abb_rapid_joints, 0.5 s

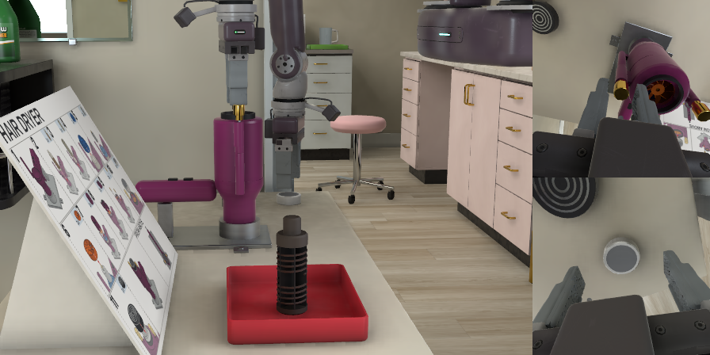R joints 14 52 36 95 4 -4 -4, 357 -267 53, 0 0 -100, -26 -97 0, 94. L joints -32 39 31 66 0 44 -142, 463 -67 232, 0 0 -100, -10 100 0, 30. Torso joints 817. Base. Camera 499 1253 361, -6 -98 -20, -100 7 0
T_ROB_R: MoveAbsJ [14.5,51.7,36.1,95.5,4.0,-3.7,-3.5], vmax, fine, tool0;
T_ROB_R: g_MoveTo 93.8;
T_ROB_L: MoveAbsJ [-32.4,39.0,30.6,66.2,0.0,44.1,-142.0], vmax, fine, tool0;
T_ROB_L: g_MoveTo 30.1;
Set_torso [816.5];
Set_base [0.0,0.0,0.0];

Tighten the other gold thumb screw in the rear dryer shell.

T_ROB_R: MoveAbsJ [14.4,51.7,36.1,95.5,4.1,-3.7,-3.6], vmax, fine, tool0;
T_ROB_L: MoveAbsJ [-29.8,32.7,31.1,70.7,-0.2,45.2,-134.9], vmax, fine, tool0;
Set_base [-0.1,0.1,0.0];
